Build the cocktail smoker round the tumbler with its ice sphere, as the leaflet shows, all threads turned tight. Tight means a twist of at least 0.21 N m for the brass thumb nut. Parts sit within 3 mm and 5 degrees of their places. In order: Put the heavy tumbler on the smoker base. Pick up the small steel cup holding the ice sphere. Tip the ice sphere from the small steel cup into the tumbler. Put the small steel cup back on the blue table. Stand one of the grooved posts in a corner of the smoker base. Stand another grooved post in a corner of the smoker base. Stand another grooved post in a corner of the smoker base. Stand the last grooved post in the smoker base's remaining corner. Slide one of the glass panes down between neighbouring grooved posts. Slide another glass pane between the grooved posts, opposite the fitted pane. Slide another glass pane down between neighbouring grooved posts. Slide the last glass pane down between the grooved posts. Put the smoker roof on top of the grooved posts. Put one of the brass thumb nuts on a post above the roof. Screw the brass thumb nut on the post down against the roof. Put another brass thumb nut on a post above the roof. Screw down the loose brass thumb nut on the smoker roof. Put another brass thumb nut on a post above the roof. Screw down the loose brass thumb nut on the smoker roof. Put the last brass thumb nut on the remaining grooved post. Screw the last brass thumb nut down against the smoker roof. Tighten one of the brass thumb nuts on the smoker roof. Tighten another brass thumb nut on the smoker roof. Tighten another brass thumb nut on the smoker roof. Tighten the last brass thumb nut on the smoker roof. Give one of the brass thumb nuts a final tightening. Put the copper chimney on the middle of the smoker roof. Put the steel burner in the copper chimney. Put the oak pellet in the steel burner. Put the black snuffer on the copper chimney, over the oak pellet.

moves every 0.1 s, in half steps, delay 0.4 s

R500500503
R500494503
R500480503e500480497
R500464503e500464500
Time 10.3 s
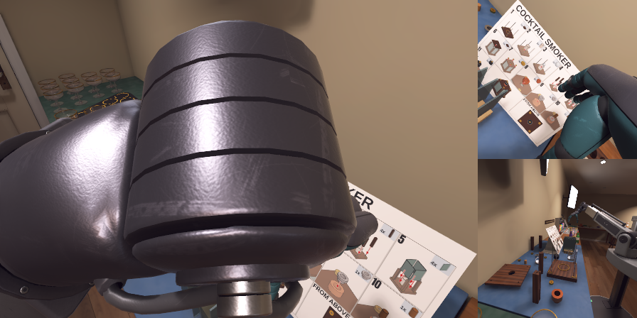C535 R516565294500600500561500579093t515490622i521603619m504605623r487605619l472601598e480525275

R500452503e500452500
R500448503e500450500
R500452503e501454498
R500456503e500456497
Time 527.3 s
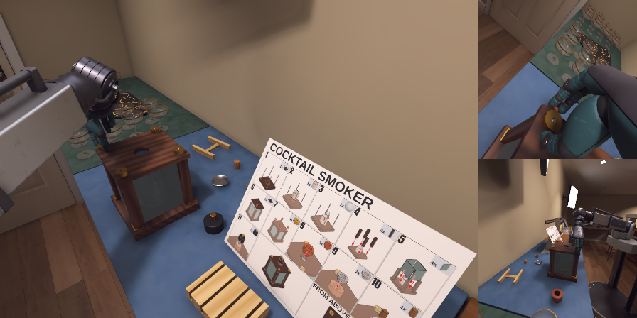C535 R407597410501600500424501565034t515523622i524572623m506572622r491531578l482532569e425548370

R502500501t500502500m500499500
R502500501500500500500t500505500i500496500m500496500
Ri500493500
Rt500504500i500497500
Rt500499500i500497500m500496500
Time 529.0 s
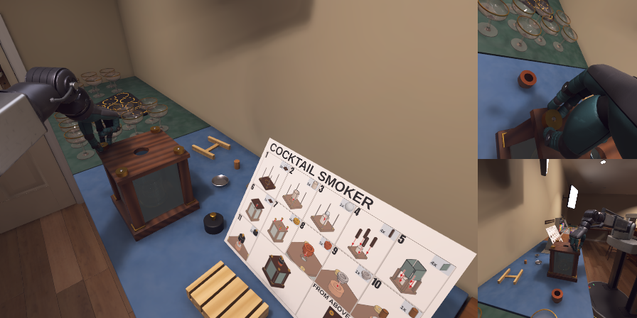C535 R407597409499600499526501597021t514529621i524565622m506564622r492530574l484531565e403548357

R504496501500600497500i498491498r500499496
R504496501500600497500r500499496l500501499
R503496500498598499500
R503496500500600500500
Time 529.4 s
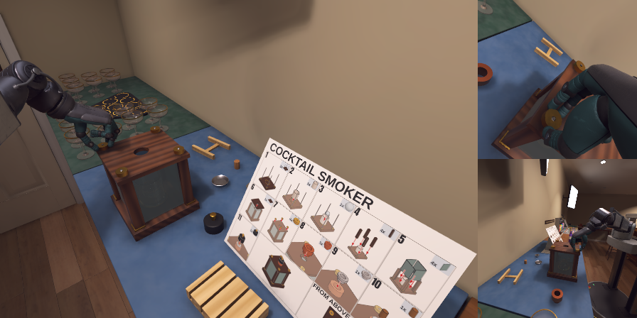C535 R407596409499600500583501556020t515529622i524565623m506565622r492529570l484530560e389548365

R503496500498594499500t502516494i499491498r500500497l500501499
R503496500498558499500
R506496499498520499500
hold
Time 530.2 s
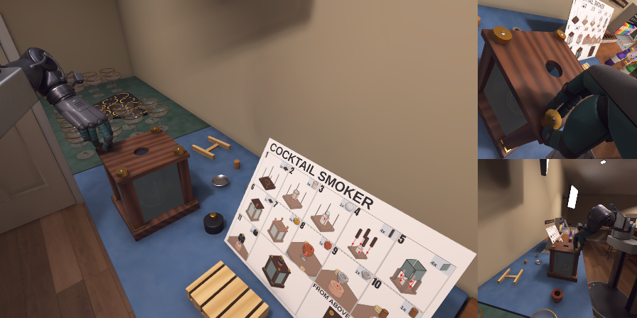C535 R407597409500600500592500461021t514529622i524565623m506564622r492528565l483531557e383548391

R504498501500412500500r500499500
R503498500500392500500t499500500i500502500m500501500
R503500500500388500500t499500500m500501500
R503500500502390501500t499498499i500503500m500503500
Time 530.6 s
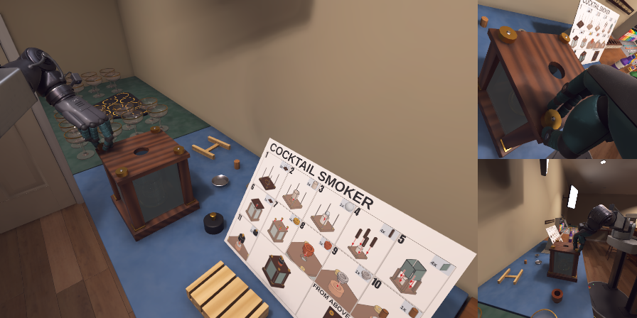C535 R407596409500600499598500478022t515528622i524565623m506565622r492528565l483531557e382547387

R502500501502388501500t499496499i500503500m500504500
R502500501502390501500
R502502501502388501500t500498500i500502500m500503500r500501505l499501504
R502502501503388502500i500502500m500503500r500501506l500500508
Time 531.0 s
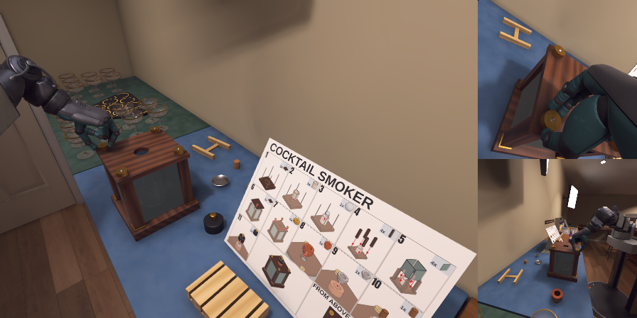C535 R408596409500600498583501556026t514526622i524567623m506566622r492527565l483531557e389548366

R502500501502390504500t501500500i500502500r499503508l500499508
R503500500500390503500r499502507l500501509
R502500501500390503500i500501500r499501503l500500505
R502500501500390503500r500501503l500500504
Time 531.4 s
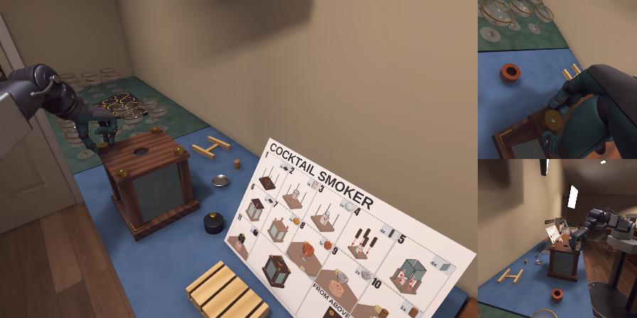C535 R407597410501600499515501599033t514523621i524570623m506571622r492528569l482532560e405548357

R502500501500398503500r500501502l500501502
R502498501500434503500l500501502
R503498500499474504500l500501502
hold
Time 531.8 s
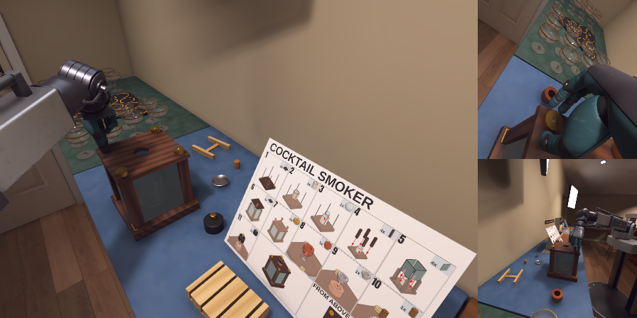C535 R407597410501600499438501579034t515523621i524572623m506572622r491530576l482531568e422548366

hold
Rt500501500i500499500m500499500
Rt500504500i500496500m500496500
hold
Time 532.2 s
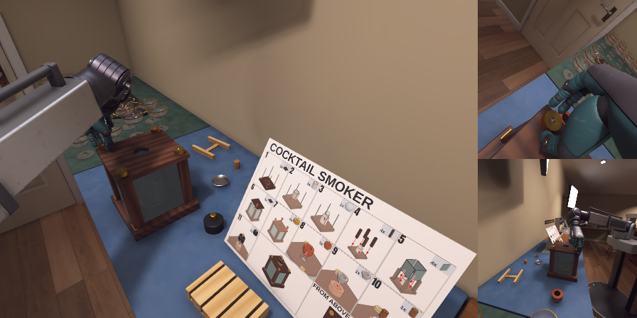C535 R407597410500600500418500557034t515523621i524572623m506572622r491531578l482532570e427548372

Ri500496500m500496500
Rt500498500i500496500m500496500
R503500500500508500500i500496500m500496500
R503500500500544500500t501500500i499500500m500501500
R503498500500584500500t501507499i499499499m500499499r500500499l501500500
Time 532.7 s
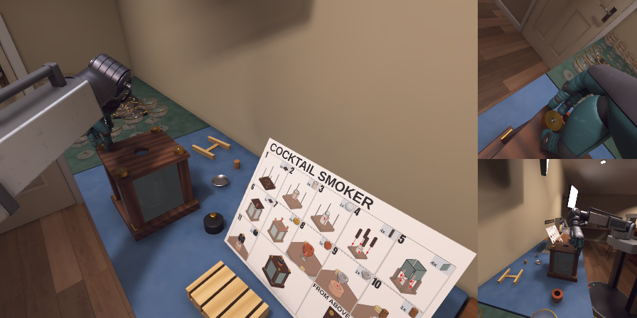C535 R407597410500600500418500557027t515526621i524568623m506568622r491531578l482532570e427548372

R503498500501600498500t501514497i499496499m500496498r500499496l501500497
R503498500501604498500t500499500i501498500m500497500r500501500l500501501
R503498500501604498500t501503499i500499500m500499500r500500499l500501501
R503498500501604498500t503510497i499496499m500497499r500499497l501500499
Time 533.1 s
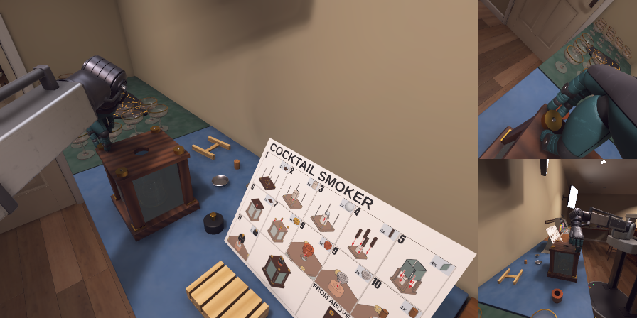C535 R407597410500600499440501580026t515525621i523566623m506566622r491531578l482532570e422548365

R504498501501604498500t503517495i499493498m500493497l501499496
R504498501501606498500r500499496l502499496
R503498500502606497500i499492498m499492497r500499496l502499496
R504498498502606497500r500499496l501500496
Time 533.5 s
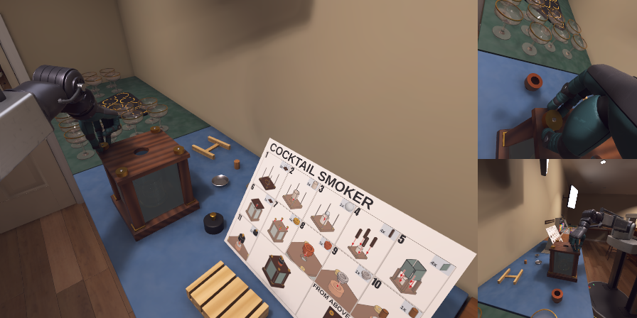C535 R407597410499600498513502599023t515527621i523565623m506565622r492531577l482532569e406548357

R506498499500606497500r500499496l501499496
R506496499498602499500r500499496l501499496
R503496500498584499500r500499496l501500496
R503496500498566499500
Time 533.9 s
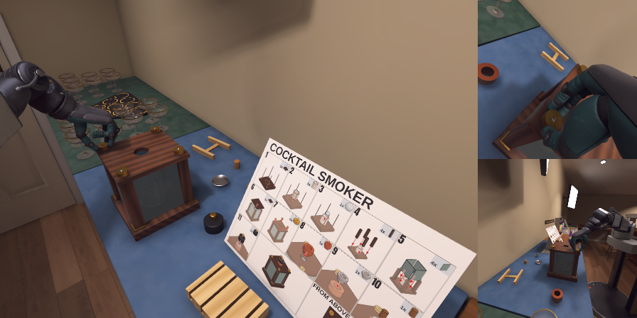C535 R407597409499600500579501561020t515529621i524564622m506564622r492530572l483531563e390548364

R504496498498556499500t501515495r500499496
R504496498498552499500
R503496500498552499500
R503496500500548500500
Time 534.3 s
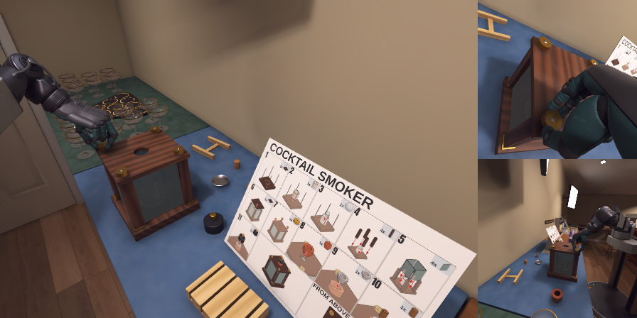C535 R407597409500600500600500502020t516529621i524564622m505564622r492528568l484531558e383548380

R504496498500530500500
hold
hold
R503498500500500500500
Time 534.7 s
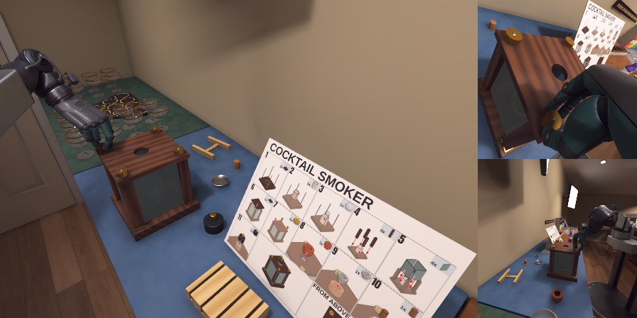C535 R407596409500600500593500464020t515529621i524564622m505564622r492528566l484531557e383548390

hold
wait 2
R503500500
hold
hold
